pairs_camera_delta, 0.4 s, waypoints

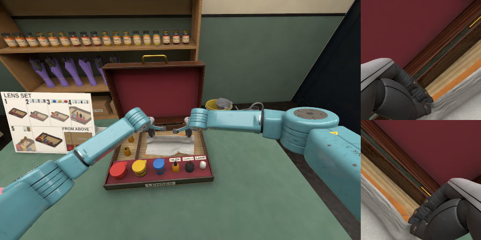R 41 73 690, 0 74 68, -9 -67 73, 0, tips 14 41 122, 22 50 125, 8 52 127. L -141 73 687, 0 74 68, 9 68 -73, 0, tips 13 -43 123, 22 -51 126, 4 -55 123. Base. Head -5 42. Camera 594, 0 -74 -67

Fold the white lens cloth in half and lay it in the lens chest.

R: position x=-2 y=+3 z=+25 rotation rx=+1.8 ry=-0.3 rz=+0.4 thumb thumb_x=+4 thumb_y=+24 thumb_z=-11 index index_x=-4 index_y=-19 index_z=-9 middle middle_x=-3 middle_y=-13 middle_z=-7 | L: position x=-1 y=+4 z=+27 rotation rx=+2.7 ry=+0.0 rz=+0.0 thumb thumb_x=+5 thumb_y=-27 thumb_z=-13 index index_x=-4 index_y=+23 index_z=-11 middle middle_x=+0 middle_y=+4 middle_z=-2 | head pan=+0.1 tilt=+0.0
